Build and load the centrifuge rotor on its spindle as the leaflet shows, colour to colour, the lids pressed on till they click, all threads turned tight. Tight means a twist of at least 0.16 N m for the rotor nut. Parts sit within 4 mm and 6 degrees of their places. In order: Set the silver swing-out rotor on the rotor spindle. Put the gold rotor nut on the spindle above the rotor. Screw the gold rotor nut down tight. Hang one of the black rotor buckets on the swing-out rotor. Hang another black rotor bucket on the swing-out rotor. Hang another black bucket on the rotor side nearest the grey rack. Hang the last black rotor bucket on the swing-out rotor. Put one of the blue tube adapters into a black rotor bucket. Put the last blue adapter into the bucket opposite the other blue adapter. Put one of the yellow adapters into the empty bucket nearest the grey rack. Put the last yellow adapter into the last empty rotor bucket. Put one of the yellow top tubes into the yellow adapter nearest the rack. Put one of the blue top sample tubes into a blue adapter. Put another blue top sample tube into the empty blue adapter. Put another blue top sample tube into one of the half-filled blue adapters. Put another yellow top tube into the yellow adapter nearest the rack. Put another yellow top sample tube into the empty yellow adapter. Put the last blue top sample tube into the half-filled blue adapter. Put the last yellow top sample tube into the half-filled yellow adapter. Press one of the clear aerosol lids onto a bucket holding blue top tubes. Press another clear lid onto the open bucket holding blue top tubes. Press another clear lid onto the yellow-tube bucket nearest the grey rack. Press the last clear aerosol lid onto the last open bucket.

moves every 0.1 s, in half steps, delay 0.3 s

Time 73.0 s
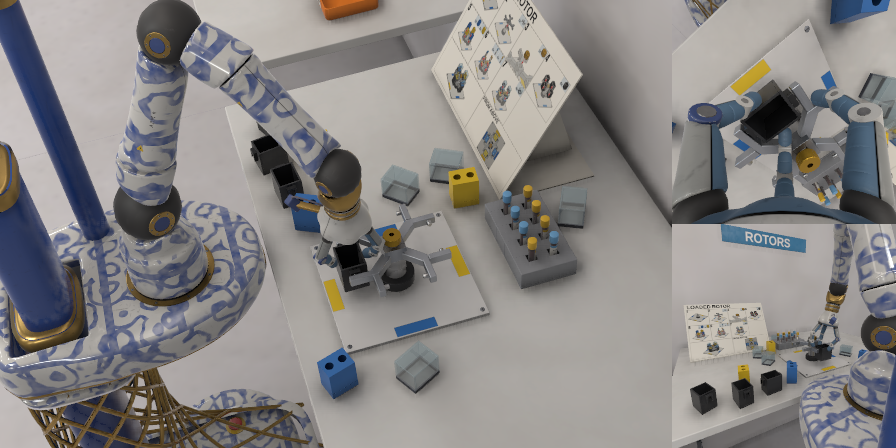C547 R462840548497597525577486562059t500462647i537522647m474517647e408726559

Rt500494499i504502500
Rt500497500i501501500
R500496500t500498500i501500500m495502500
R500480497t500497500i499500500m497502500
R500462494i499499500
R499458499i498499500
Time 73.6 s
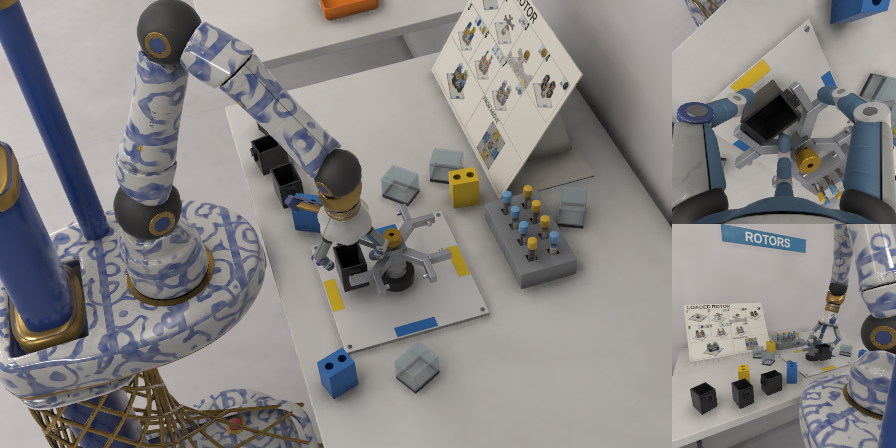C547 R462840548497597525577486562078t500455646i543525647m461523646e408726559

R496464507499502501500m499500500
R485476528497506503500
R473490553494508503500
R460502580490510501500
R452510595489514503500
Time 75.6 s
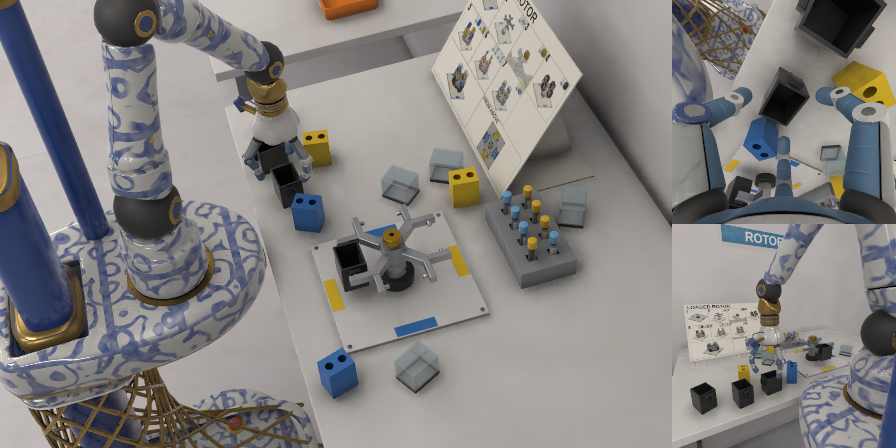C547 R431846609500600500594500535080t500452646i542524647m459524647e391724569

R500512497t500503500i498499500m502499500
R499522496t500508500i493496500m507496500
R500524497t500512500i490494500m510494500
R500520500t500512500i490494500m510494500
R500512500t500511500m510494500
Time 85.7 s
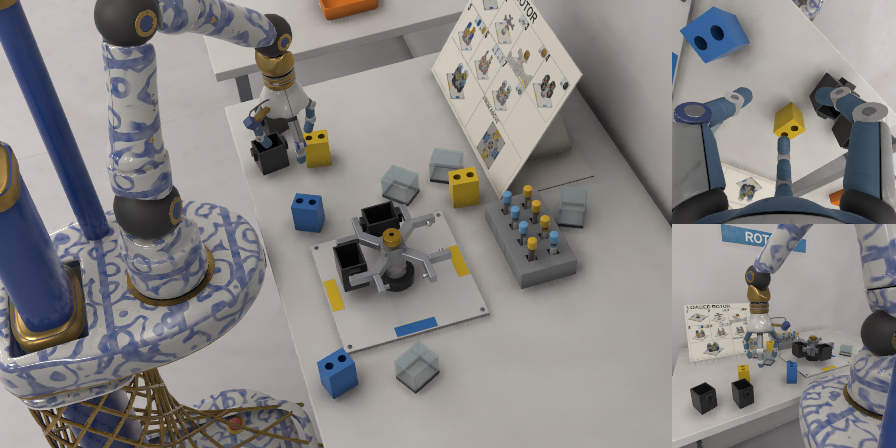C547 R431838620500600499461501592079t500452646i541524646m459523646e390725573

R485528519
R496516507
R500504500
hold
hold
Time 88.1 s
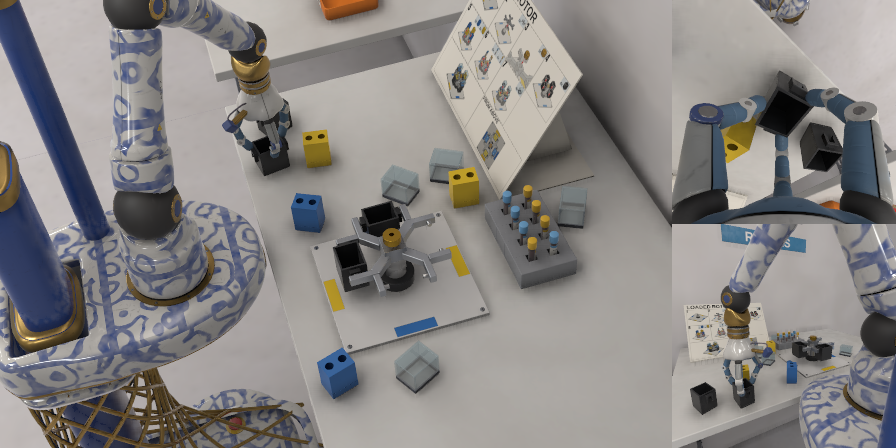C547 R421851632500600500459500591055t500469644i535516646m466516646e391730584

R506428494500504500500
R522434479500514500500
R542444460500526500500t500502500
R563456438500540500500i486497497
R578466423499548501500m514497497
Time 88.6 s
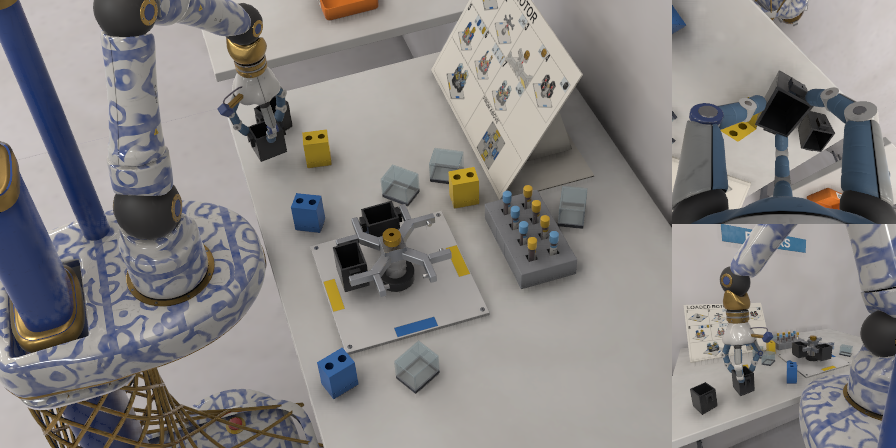C547 R422837631500600501461499592055t500469644i534516646m466516646e388725573

R584474417499552501500
R586478416499554499500
R587484415499556499500
R586486413499556499500
R587488415497556500500e519504512
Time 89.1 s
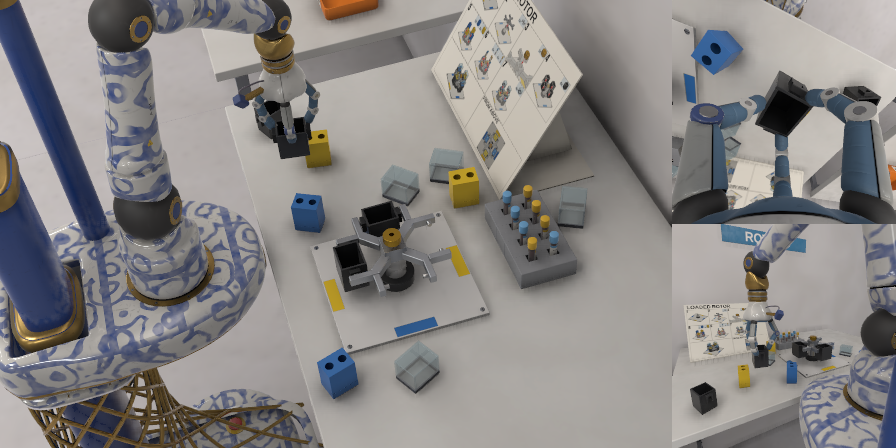C547 R440827613499600501500499600055t500469645i534516646m466516646e390723563

R587490415497554500500e526506522
R587492415499554499500e533510526
R587492412499556499500
R586492413499556499500
R587492415499554499500
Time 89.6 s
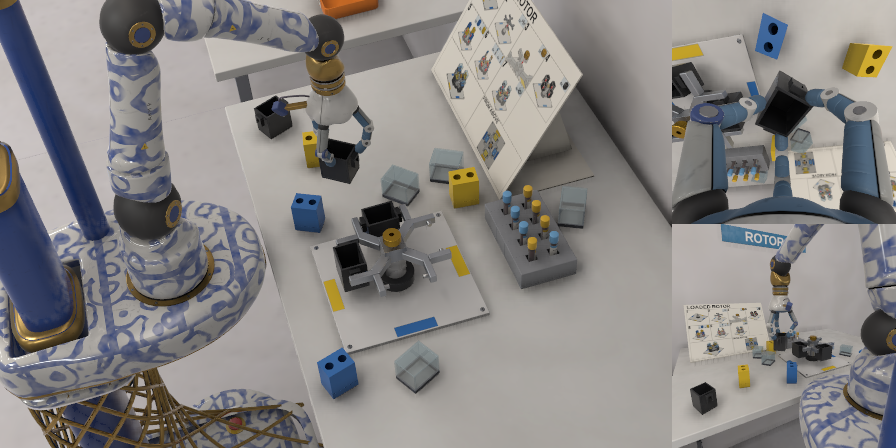C547 R464824590499600501549500587055t500469645i534516646m466516646e397724566

R587492415499554499500
R586494416499554499500
R580502422499550499500
R570512431499544499500
R547522453500530497500i486498497
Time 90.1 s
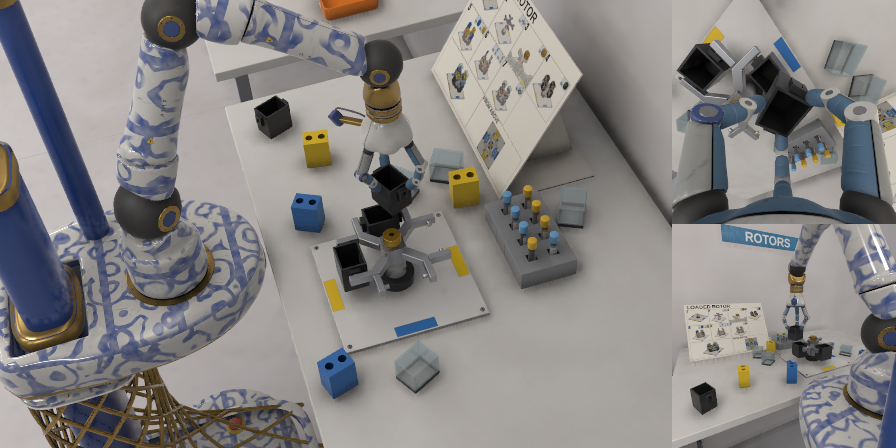C547 R487822567499600501586501552055t500469645i534516646m466516646e414731572

R526526475500516497500
R509518492
R501506499m515497497
Ri486497497
hold
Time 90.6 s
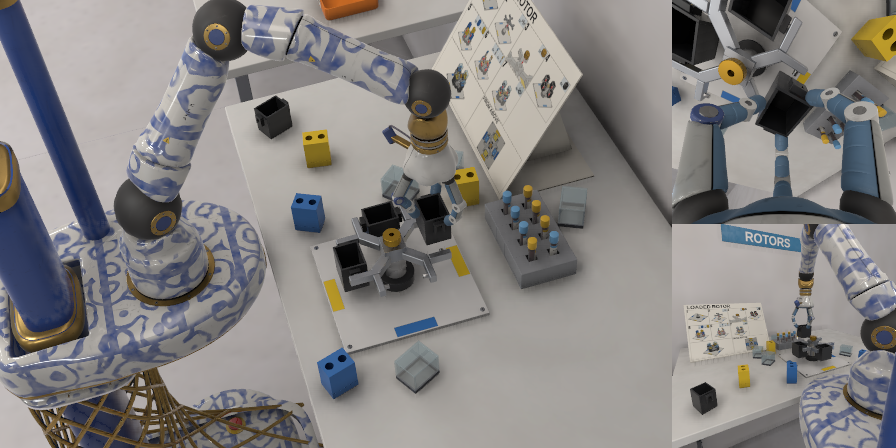C547 R500826554499600500597500525055t500469645i534516646m465516646e426738573

Rt500502499
hold
hold
R500502503
R500506503499500501500m515498497
R500508503
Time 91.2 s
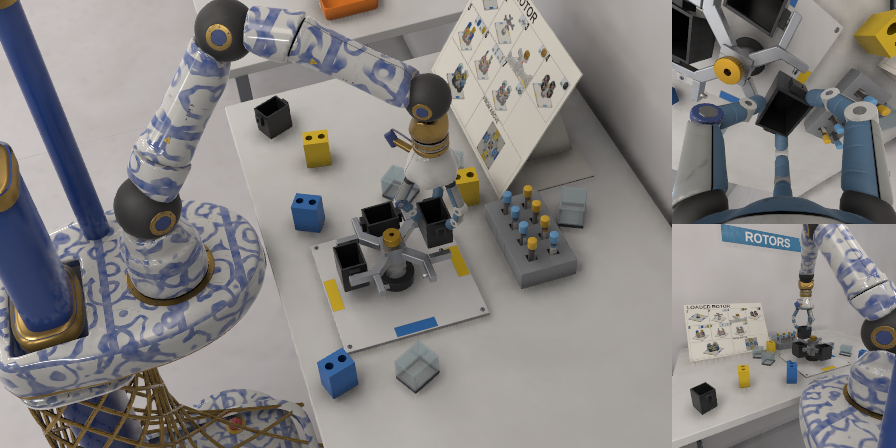C547 R500827554500600500597500525055t500469645i534516646m465516646e426738573

R500508503499500501500
R499510501
R500510500e504506510
R500510500
R500510500
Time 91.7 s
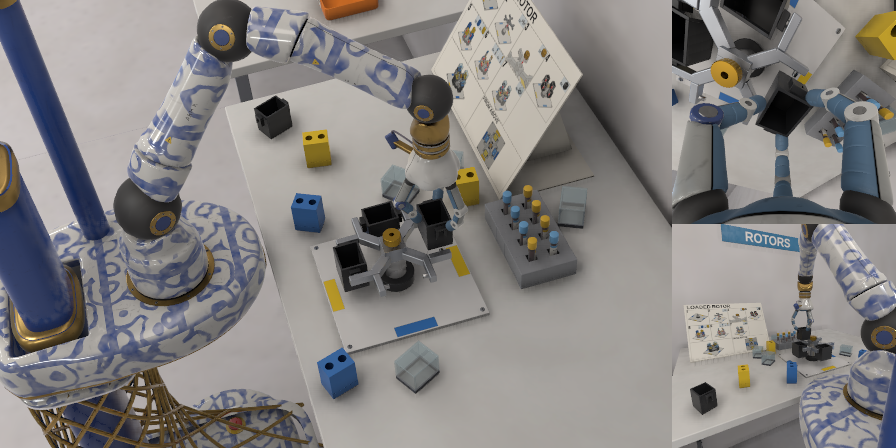C547 R500829555499600499597501525055t500469645i534516646m466516646e426739574

R499510499
R499510499
R500510500
R500510500
R500510500
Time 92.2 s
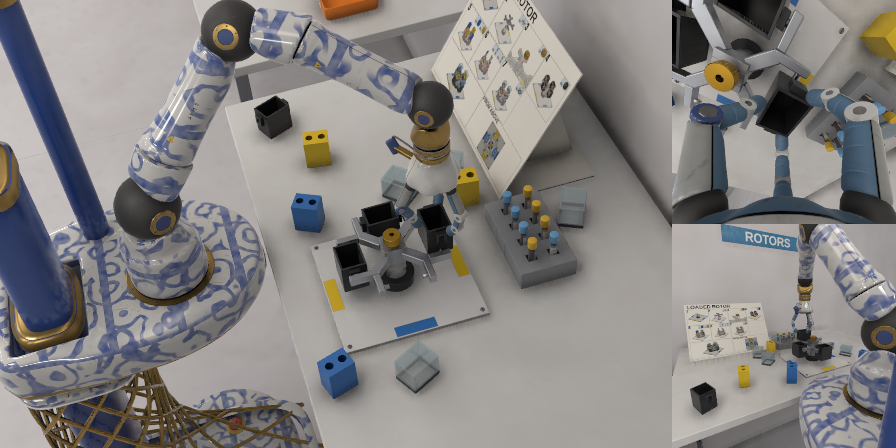C547 R500832554499600499597501525056t500469645i534516646m466516646e428740575

R500510500
R500510500i485498497
R500510500
R500510500
R500510500m515497496
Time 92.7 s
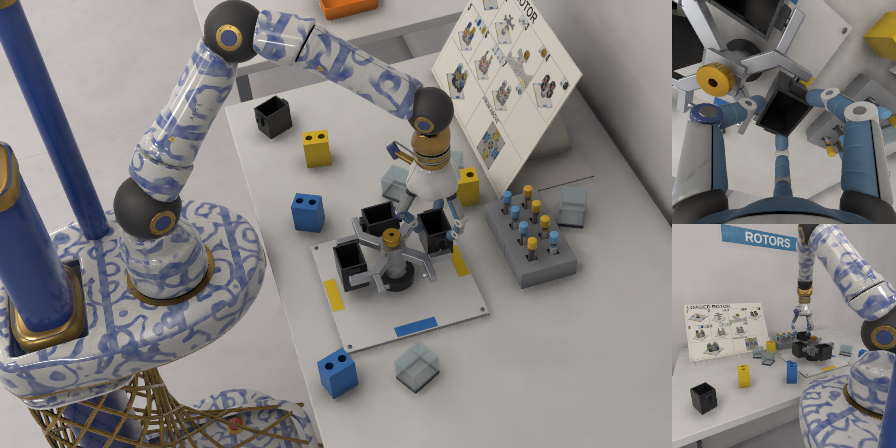C547 R500835555499600499597501525056t500469645i534516646m466516646e429741576

R500510500
R500510500
R500510500
R500510500
R500510500
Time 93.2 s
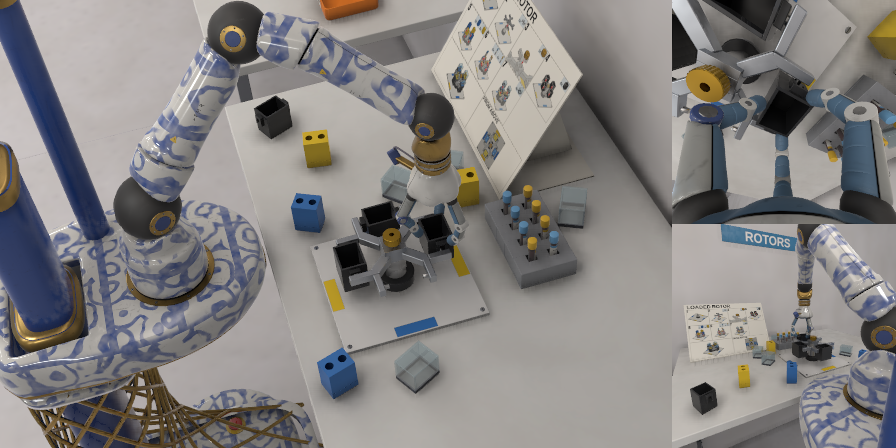C547 R501838555499600499597501525056t500469644i534517646m466516646e430742576

R500510500
R500508500
hold
hold
R499502499500498500500t500501500i489498498m511497498
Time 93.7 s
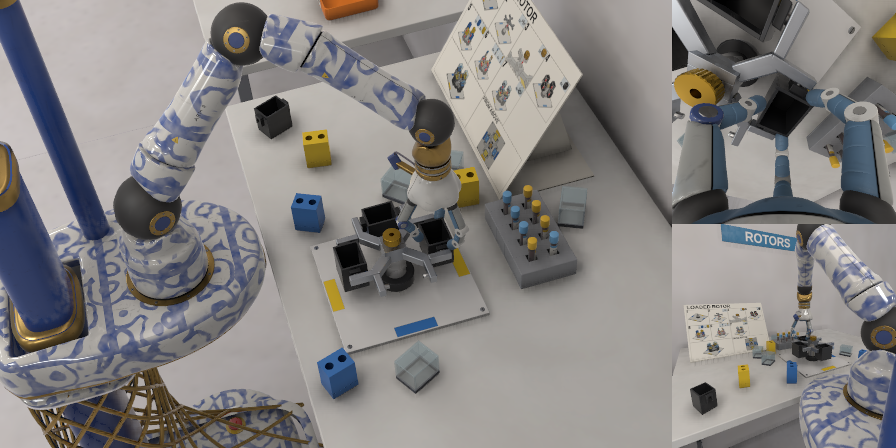C547 R501841555499600499597501525055t500469644i534517646m466516646e431743576

Ri496499499m504499499
Rt500499500i501500500m499500500
R500500500t500498500i501500500m499501500
Rt500497500i501501500m498501500
Rt500497500i502501500m498501500
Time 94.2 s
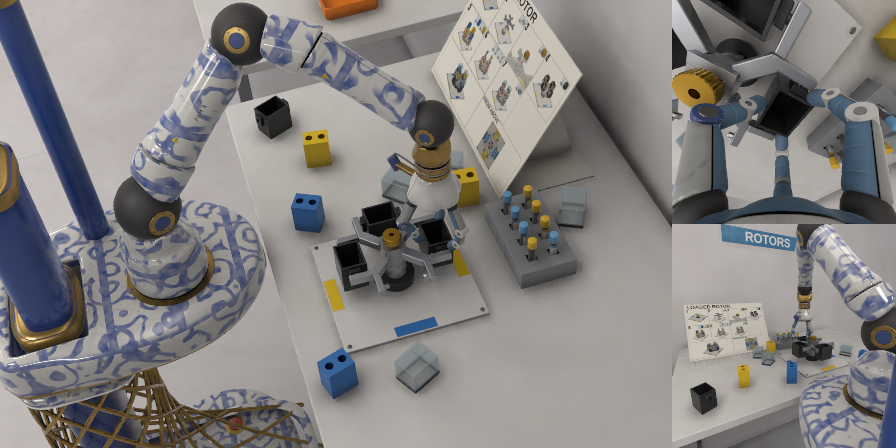C547 R500841555499600499597501526056t500469645i535517646m465516646e431743576

Rt500497500i503502500m497502500
Ri503502500m497502500
Ri503501500
Rt500497500i501500500m500501500
Rt500495501i498501500m502501500
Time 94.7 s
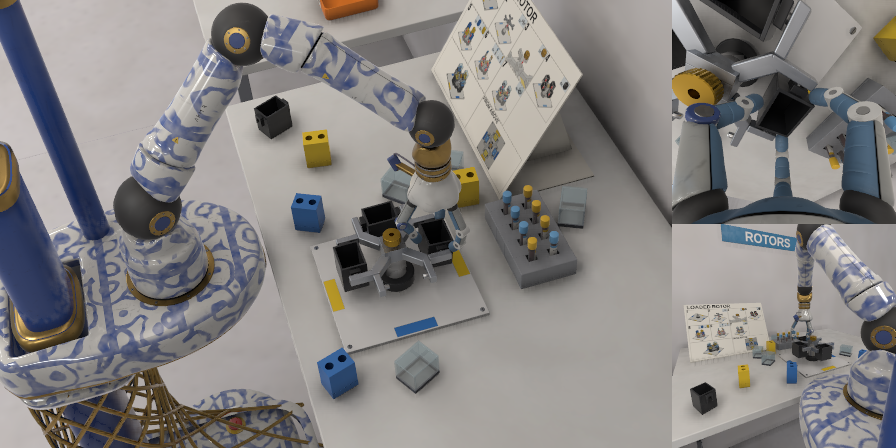C547 R500841555499600499597501526064t500465645i538519646m462518646e431743576

hold
Rt500496501m502501500
R500486500500502500500t500492501i504503500m496504500
R500464500i504503500m496504501
R499450501
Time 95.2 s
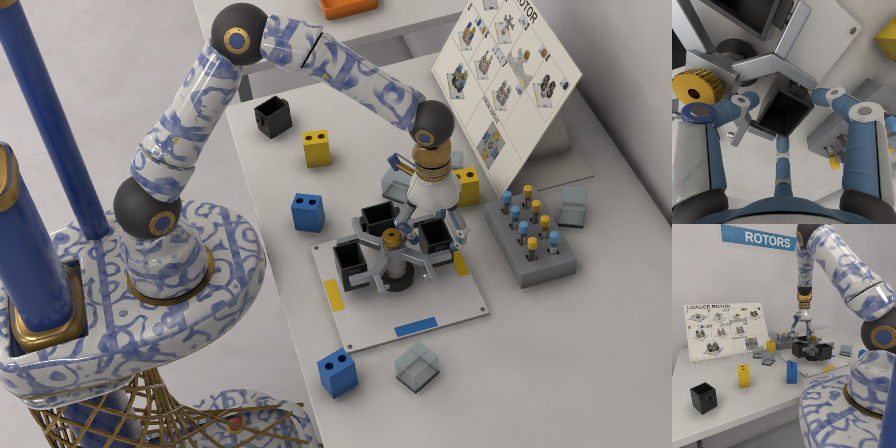C547 R500841555499600499597501526068t500460646i538521646m463520646e431743576

R497450503
R487462518500504500500i501501500
R471476539500512500500
R453490564500520500500e448482527
R437500587500528500500
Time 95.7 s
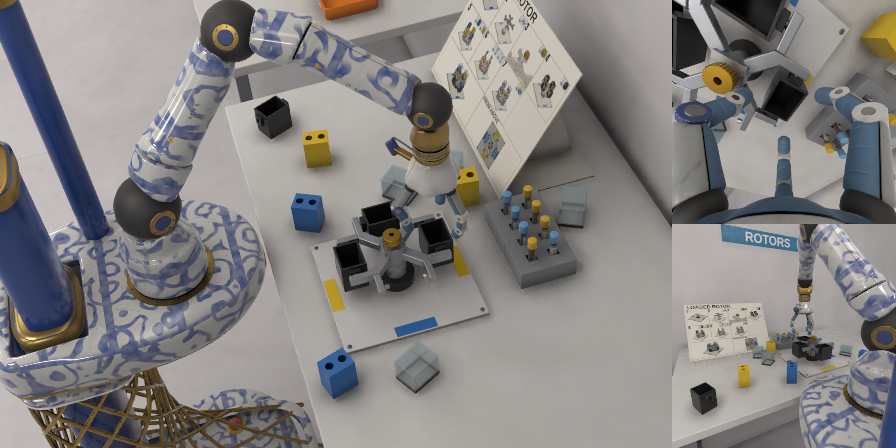C547 R499831556499600500597501524079t500453646i541523646m459524647e426739575

R427508600500532500500
R422510601500532500500
R424510600501532501500
R425512601501532501500e441492525
R425512604501532501500
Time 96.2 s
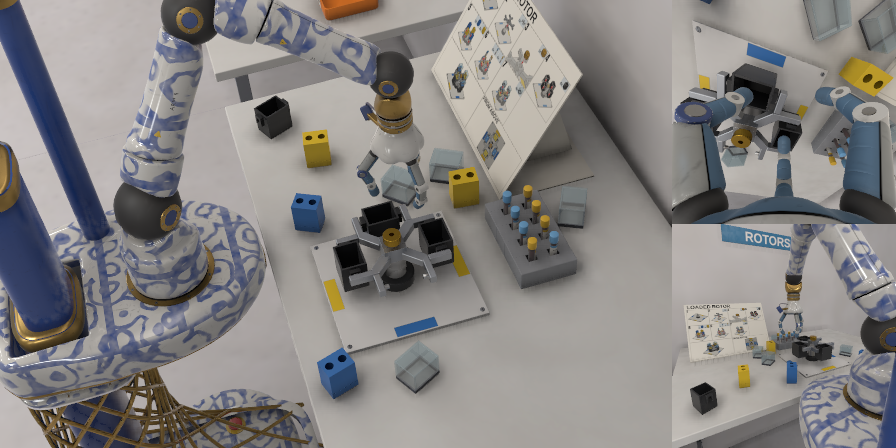C547 R485830576500600499600500502079t500453646i542524646m459524647e413734580

R425510604501532501500
R425510601501532501500
R424512600501532501500
R424512603501532501500e450512534
R424510603501532501500e448516538
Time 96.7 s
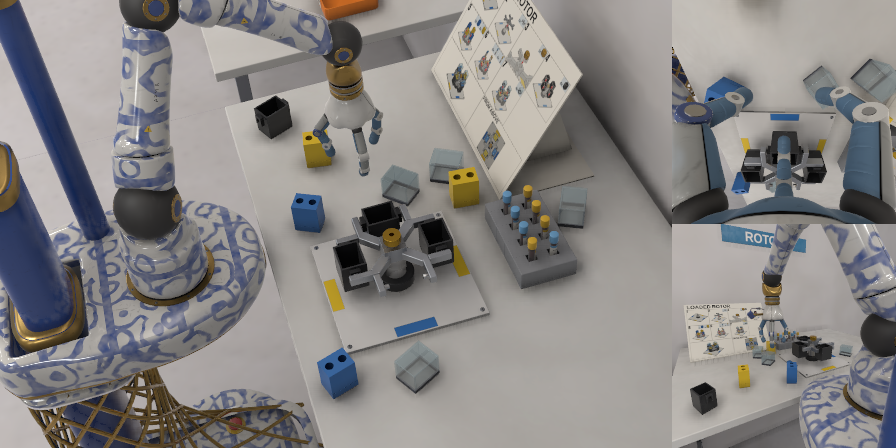C547 R462834606500600499595500470079t500453646i542524646m459524647e394731587

R424510603501532501500e449520537
R425510601500532500500e452524537
R425512601500532500500e451528538
R424512603503532500500e452532540
R428516598503530500500
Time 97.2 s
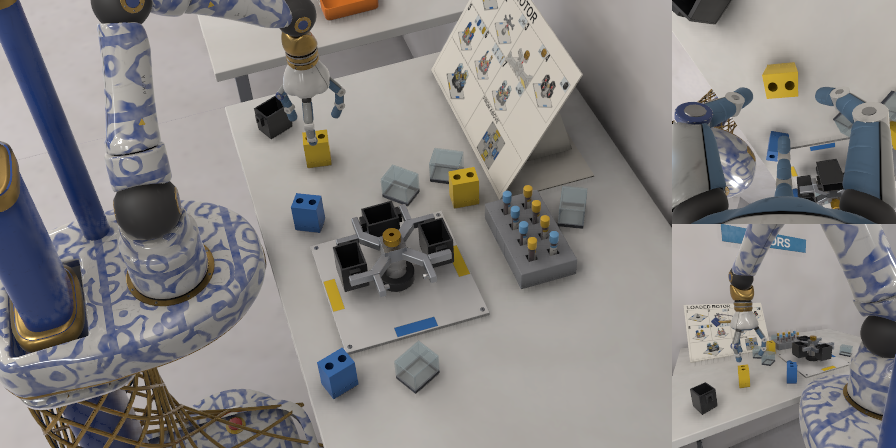C547 R444836630500600499584500446079t500453646i542524646m459524647e382735595

R432524592503528500500
R447532572501522501500
R466536543501514501500
R487528518
hold
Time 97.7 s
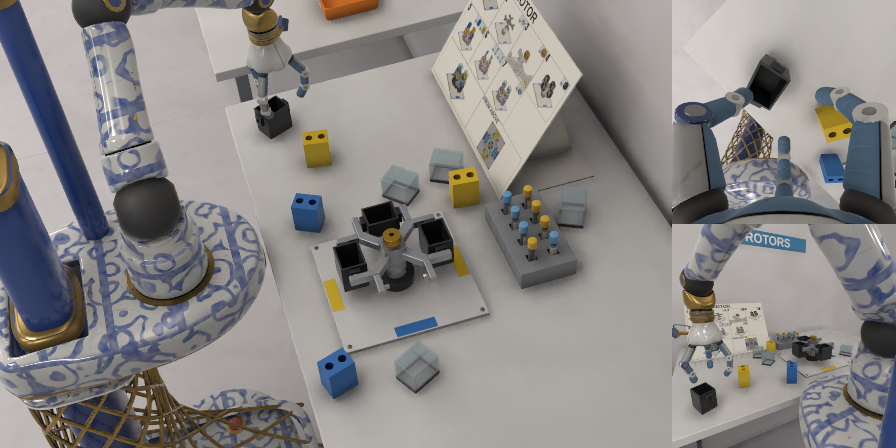C547 R423842658500600499565499424079t500453646i542524646m459524647e369746608

hold
hold
hold
hold
R500500500
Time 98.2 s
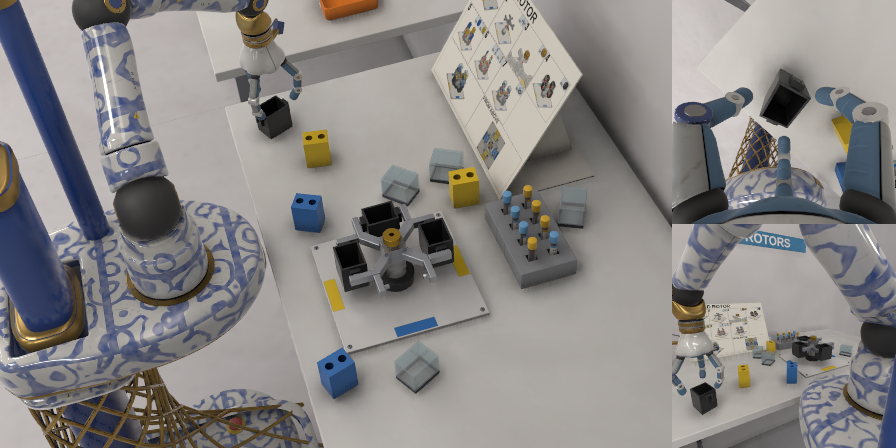C547 R422846660500600500563500422079t500453646i542524646m459524647e368748610

R500502500t500503500i497499500m502498499
R500512500t500508500i493496500m507496499
R499520499t500512500i490494500m510494500
R499524499t500512500i490494500m510494500
R499522499t500510500i490494500m510495500
R500514500t500500499i497499499m504499499
Rt500501499i491497498m509497498
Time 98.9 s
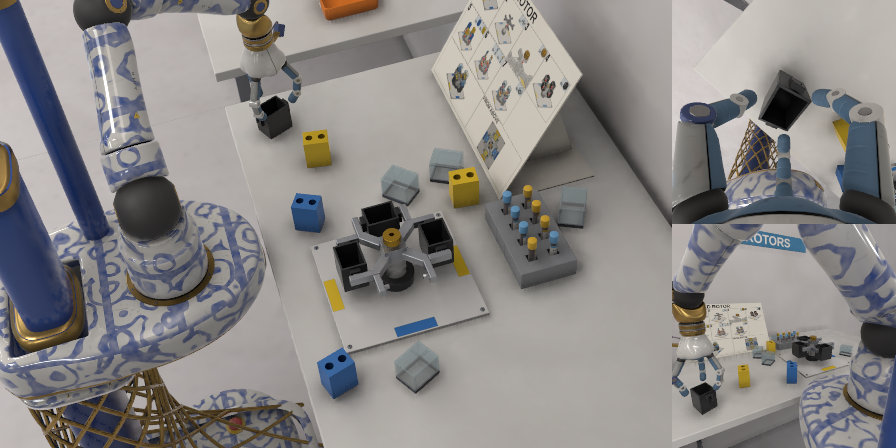C547 R422848660500600500563500422066t500460646i536521646m464521646e368749611

Ri490497497m510497497
Rt500503499i489496497m511496497
Rt500503499i488496497m512496497
R500500500t500504499i487496497m513496497
Ri486496497m514495497
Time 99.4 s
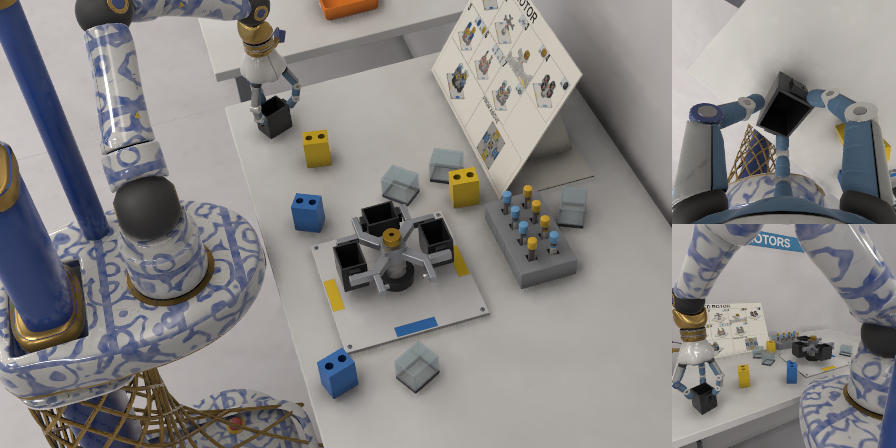C547 R422851660500600500563500422057t500467645i534517646m465517646e369750612

Rt500503499
hold
Rm515496496
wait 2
R500476500
R501452499e492482483
R504440493e492478477
R508440482500502500500i485496496
R522446454500506500500
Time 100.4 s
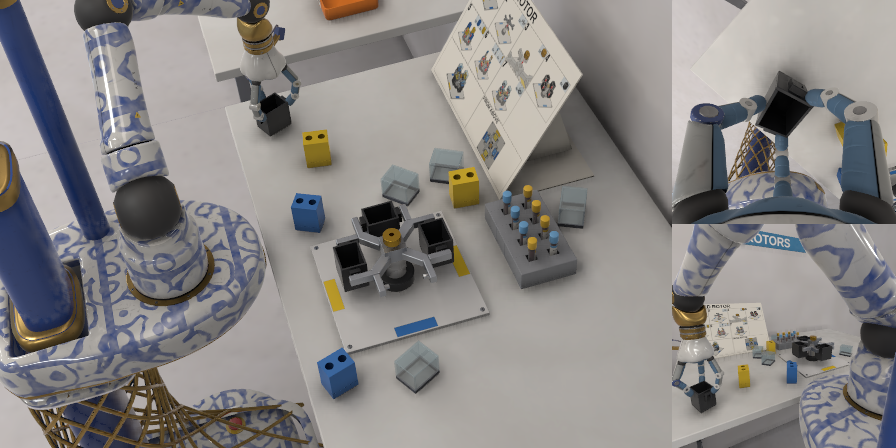C547 R422848660500600500563500422055t500469645i534516646m466516646e368749611

R537452426500508500500
R548460402500508500500
R552466392499510501500e518458447
R555472387497512500500e521464450
R557476386497510500500e523468448
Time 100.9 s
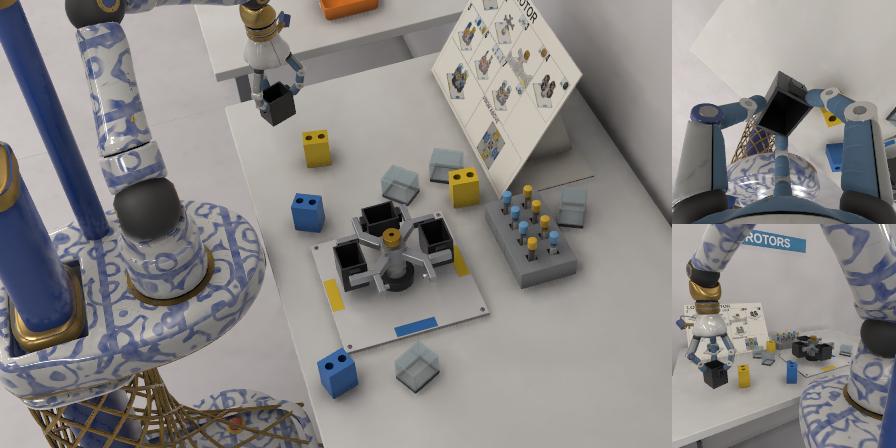C547 R429833645500600501559501419055t500469645i534516646m466516646e370738598

R555478384497510500500m515497497e525470448
R555478384497512500500e527474453
R557478386497512500500e527478455
R557480386497510500500e529482458
R555480384499510499500e529484461
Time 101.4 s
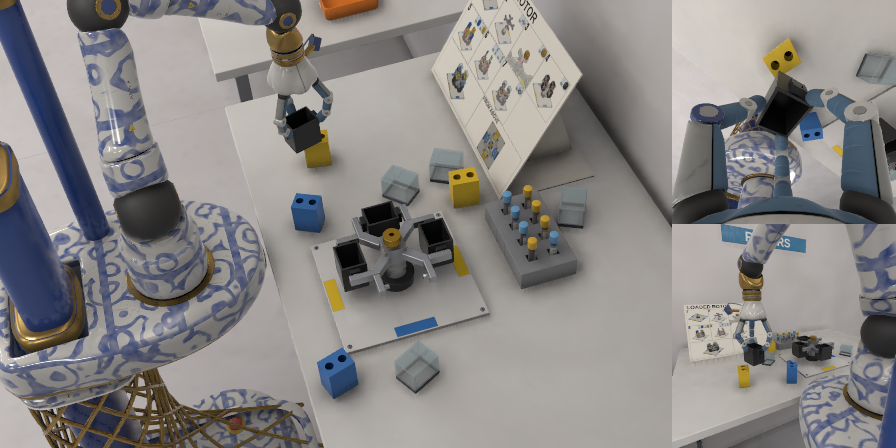C547 R442827618500600501551501414055t500469645i534516646m466516646e375730586

R557480383499510499500e529488467
R557480386497512500500e533494474
R557478386497512500500i485497496
R557478386496510498500
R558480384497510497500
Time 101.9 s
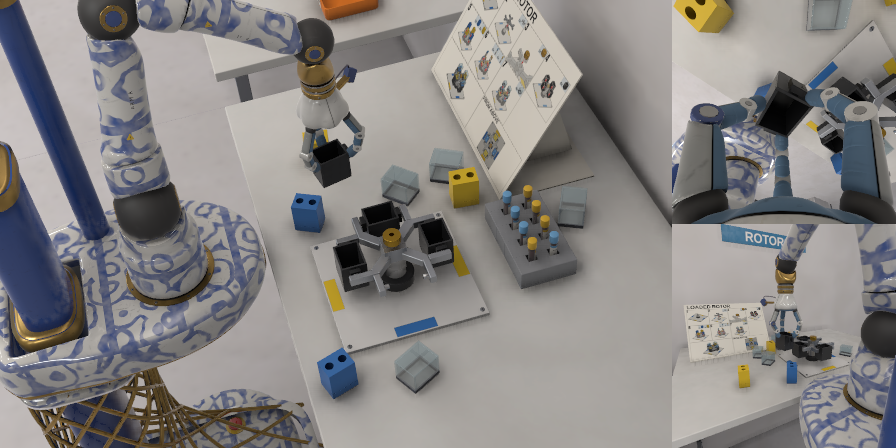C547 R457822588500600501543501410055t500469645i534516646m466516646e384725575

R558484384499512499500
R558488384497512500500
R557494383497510500500
R557504386499510499500
R551522397499510499500
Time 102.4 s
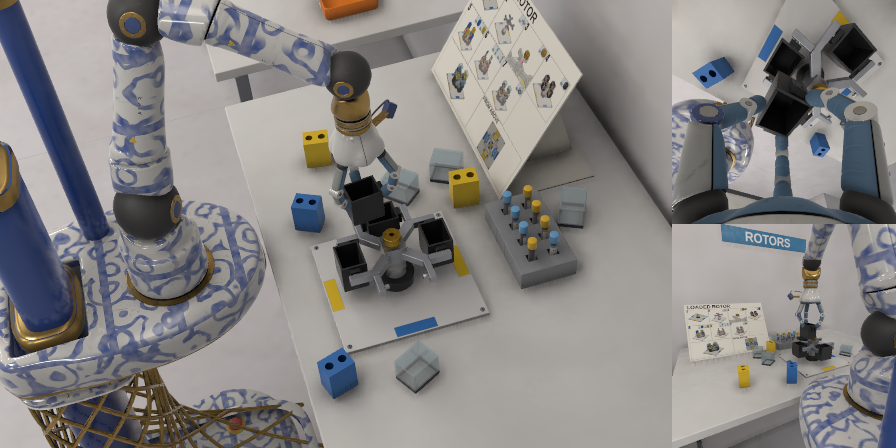C547 R473817555499600501532501405055t500469645i534516646m465516646e399726572

R542538413499508499500
R527544447
R513540473497502497500
R503524492
hold
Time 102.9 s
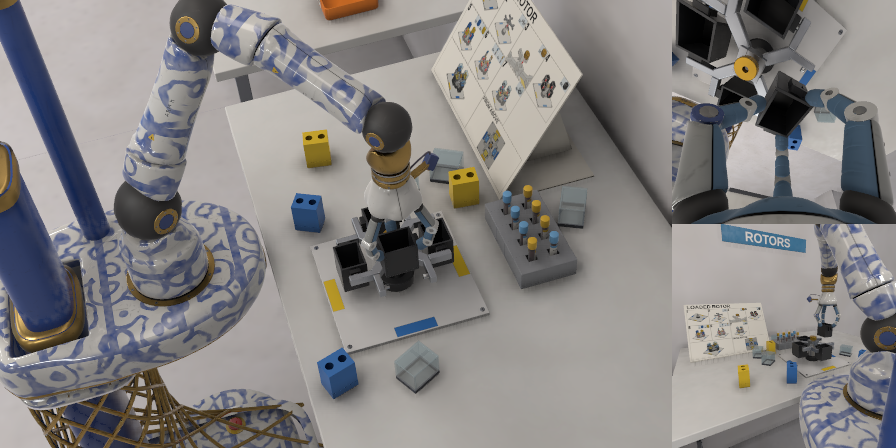C547 R485822532499600501525501403055t500469645i534516646m465516646e417733571

hold
hold
hold
R501502501
R503504503
R506506503
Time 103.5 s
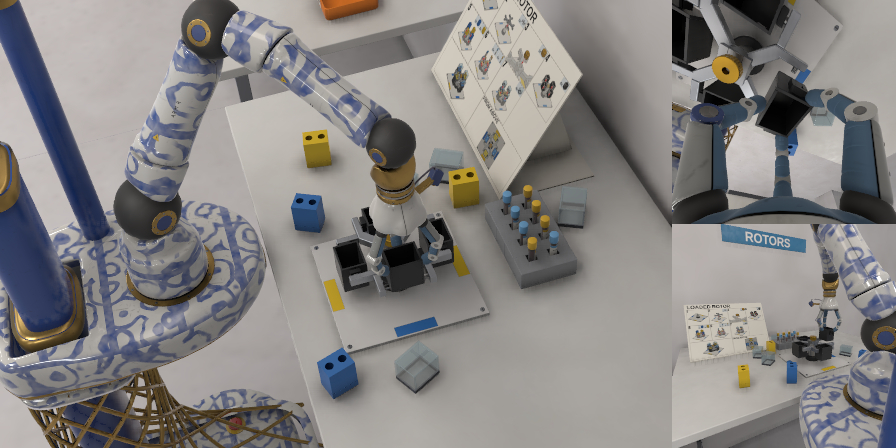C547 R486827530500600500525499403055t500469645i534516646m465516646e421735571

R504508502e510508510
R500510500e510508510
R499510501e506504506
R500510500i485498496e504504502
R500512500e504504499
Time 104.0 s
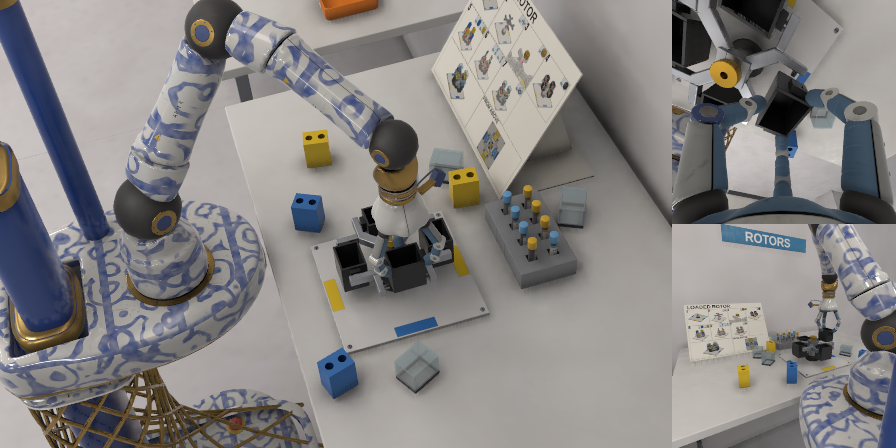C547 R486829530500600499525499403055t500469645i534516646m465516646e423736573

R500512500e504502499
R500510500m516497496
R500510500i485497497
R500510500
R500510500
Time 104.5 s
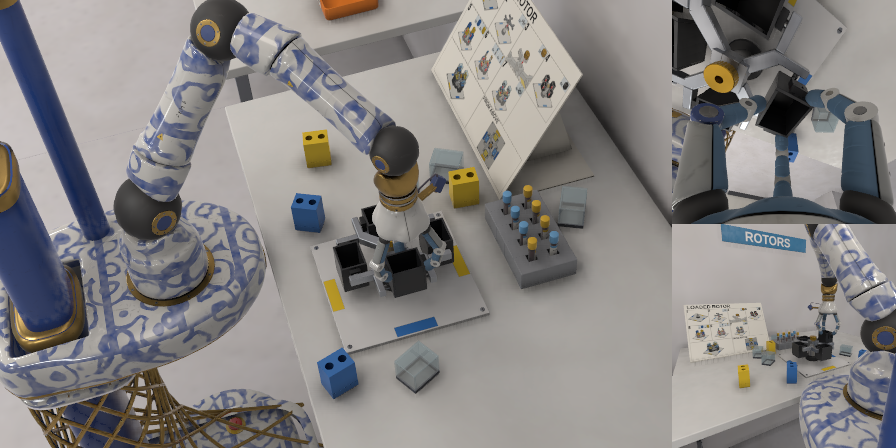C547 R486832530500600499525499403055t500469645i534516646m465516646e424737573

R500510500
R500510500
R500510500
R500510500
R499510499
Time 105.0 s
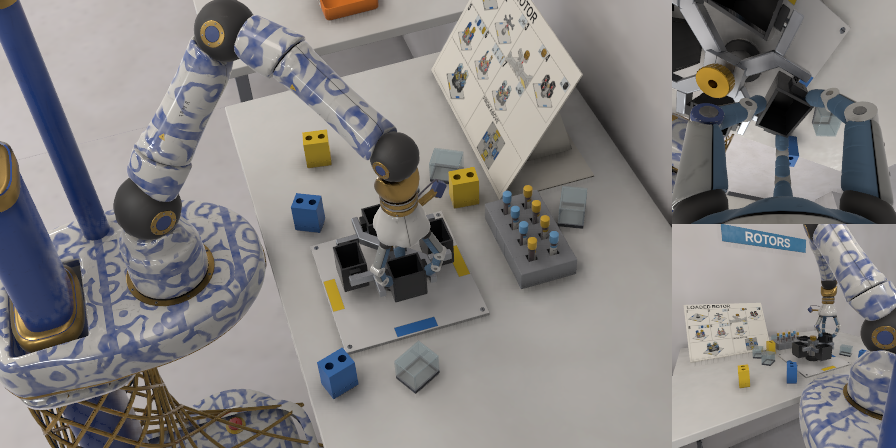C547 R486835530500600499525499403055t500469645i534516646m466516646e426738573

R499510499
R500510500
R500510500
R500510500
R500510500
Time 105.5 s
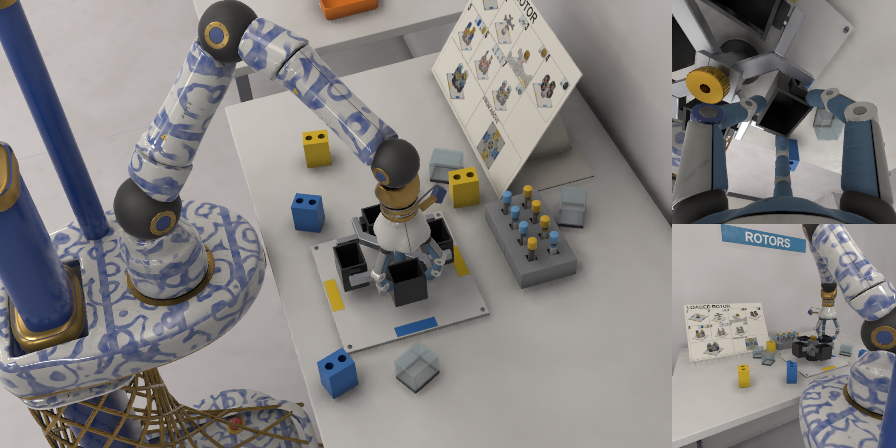C547 R486838530500600499525499403055t500469645i534516646m466516646e427739573

R500510500
R500508500
hold
hold
Rt500501500i489497498m512497498
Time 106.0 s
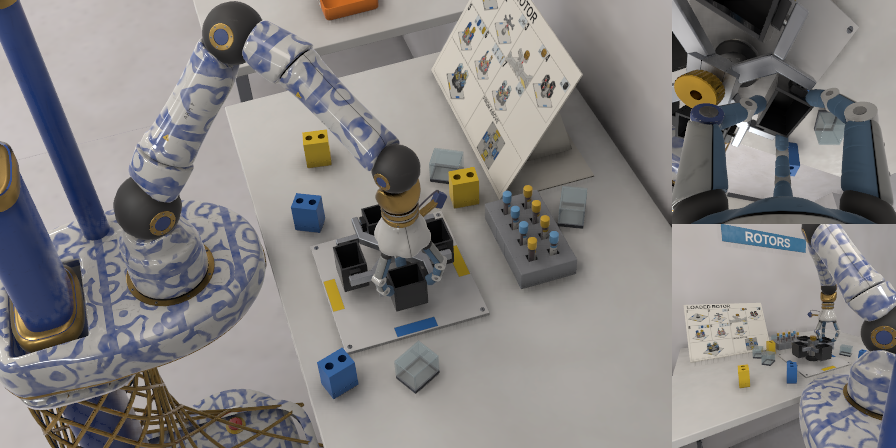C547 R486841530500600499525499403055t500469645i534516646m466517646e428740573

Ri496499499m504499499
Rt500499500i501500500m499500500
Rt500499500i501501500m499501500
R500502500t500498500i501501500m499501500
Rt500497500i502501500m498501500
Rt500496500i503502500m497502500
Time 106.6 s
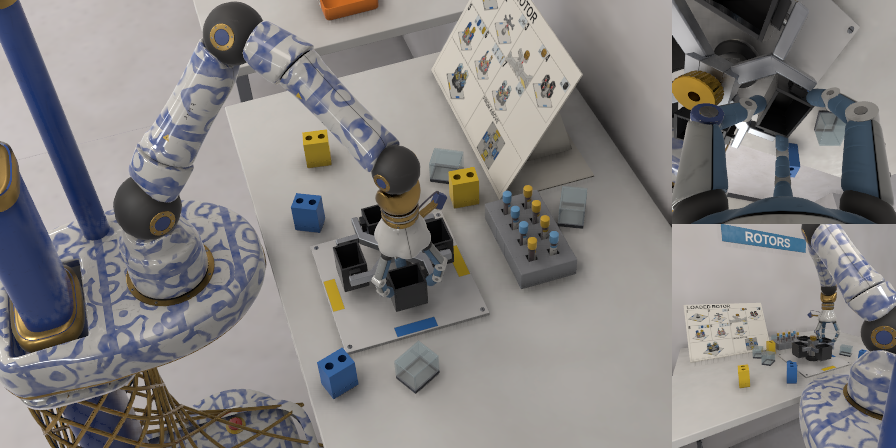C547 R486841530500600499525499403058t500469645i536517646m464517646e429740573

Ri504502500m496502500
hold
Ri501500500m499500500
Rt500496501i498500500m501500500
Rt500495501i498501500m503501500
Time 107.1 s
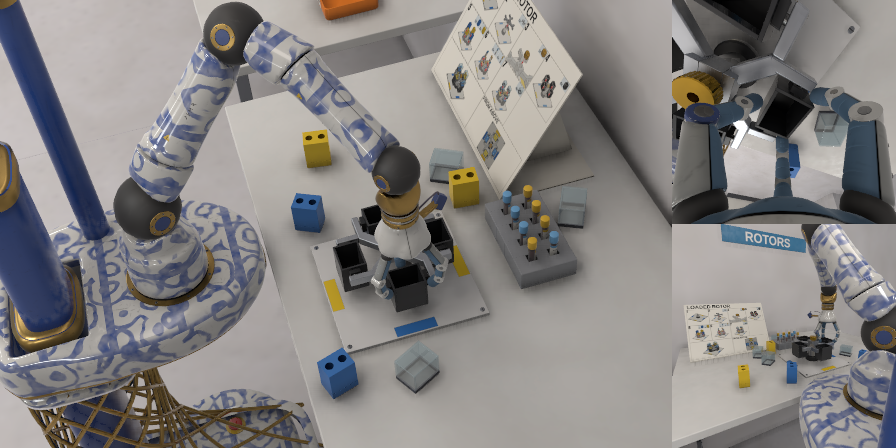C547 R486841530500600499525499403066t500464645i539519646m461520646e429740573

Rt500495501i498501500
Rt500497501i499501500
Rt500498501
Rt500498501
hold
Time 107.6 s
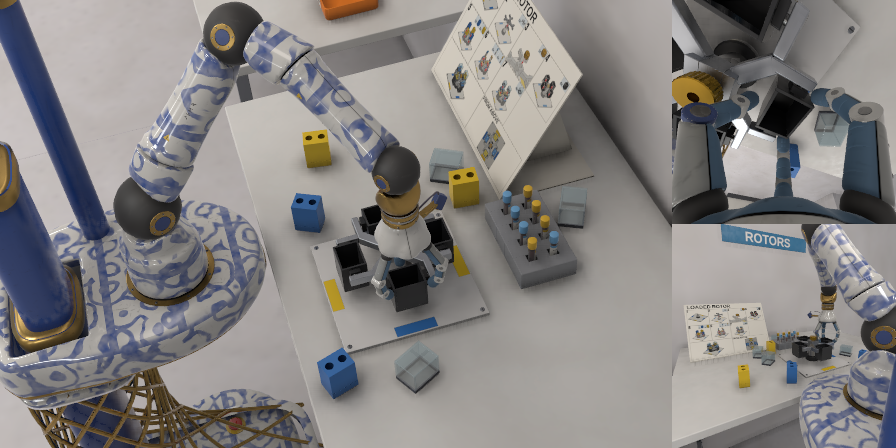C547 R486841530500600499525499403068t500459646i538520646m463521646e429740573

hold
hold
hold
hold
R500476500t500501500
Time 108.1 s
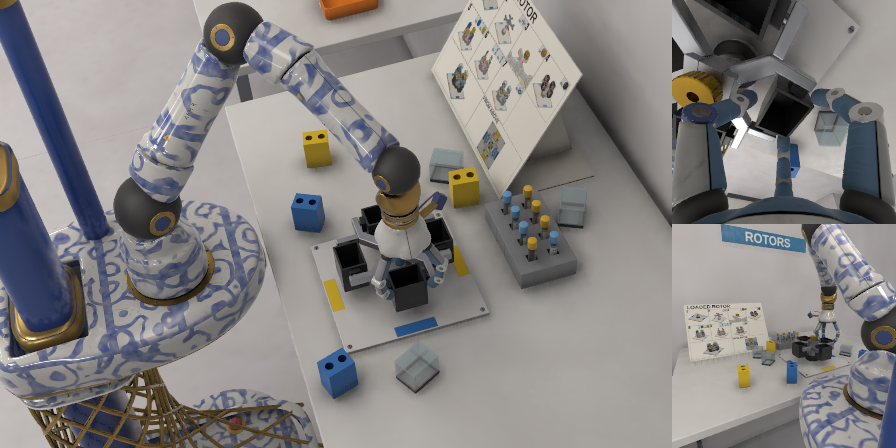C547 R486841530500600499525499403069t500458647i538521646m463521646e429740573

R500450500t500504499i495498500m505498500
R499438501t500509498i490495498m510495498
R494442506499498501500t500513497i485492496m515492496
R482458522499488501500t500498501i501501501m499501501
R466476543499476501500
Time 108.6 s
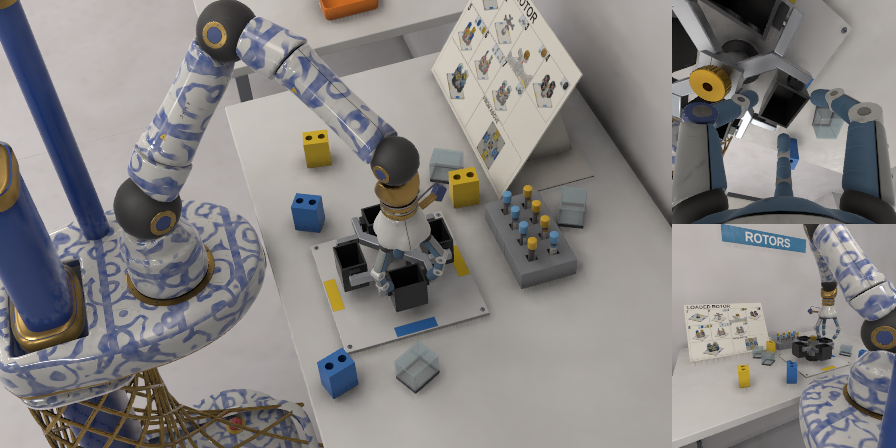C547 R487835530501600499525499403065t500460646i536520646m465520646e426738573

R447490569501464501500
R431502587501454501500e411462491
R424510597501448501500
R422514601500446503500
R422516601500446503500m499500500
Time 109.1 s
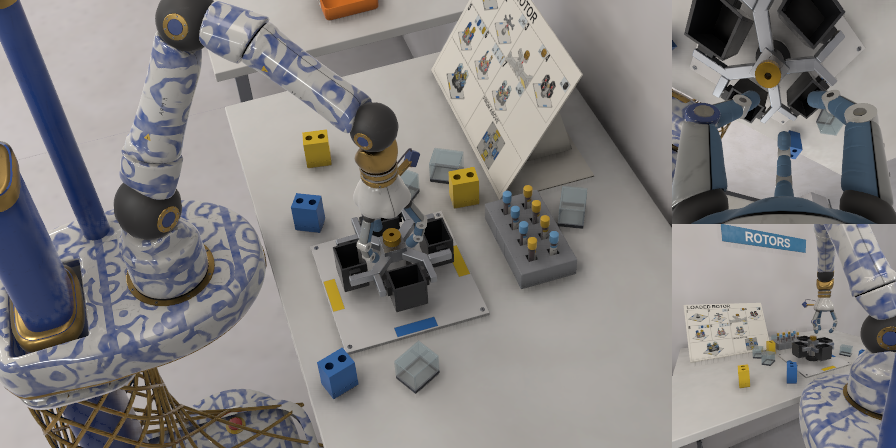C547 R478827542501600499544499410062t500460647i534519647m467519647e412730572

R421518600501446501500
R422522598503446503500
R425526596503448503500
R431536590501452501500
R438546578501458501500
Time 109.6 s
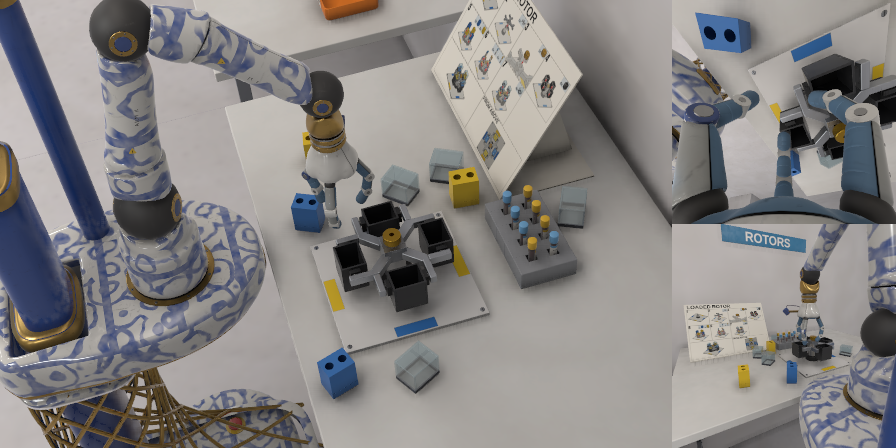C547 R455832571500600499585499447064t500460647i534520647m466520647e390722555

R459548550501474501500
R481540524501488501500
R494524508
hold
R500500500503500500500
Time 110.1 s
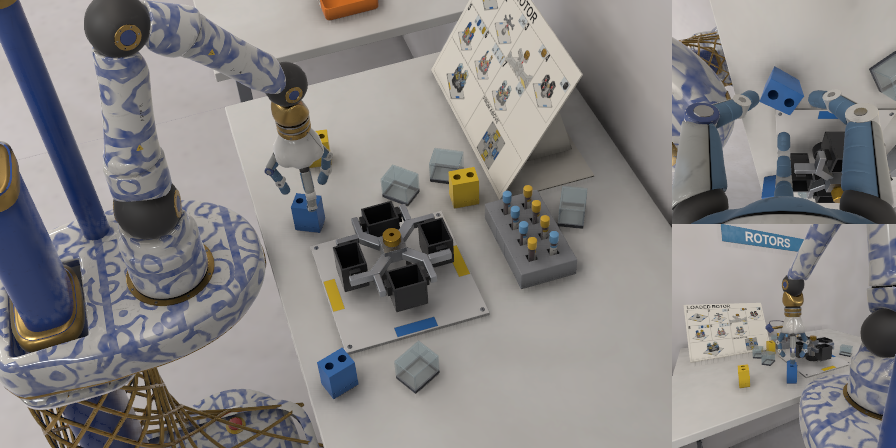C547 R442843587500600499597500475064t500460647i535520647m465520647e389723564

hold
hold
R499512501t500506500i495497500m505497500
R499522501503500500500t500512500i490494500m510494500
R499524499t500513500i489494500m511494500
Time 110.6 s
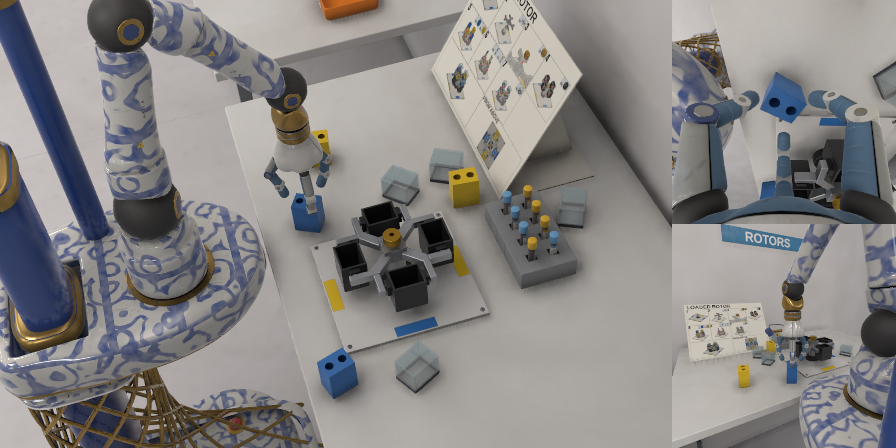C547 R442844587500600500597500475064t500460647i535520647m465520647e389723565

R499520499t500502499i497499499m503499499e503508530
R500512500t500506498i492496497m508496497e501506521
Rt500509496i488493495m512494495
Rt500512497i485492495m515492495
Rt500510497
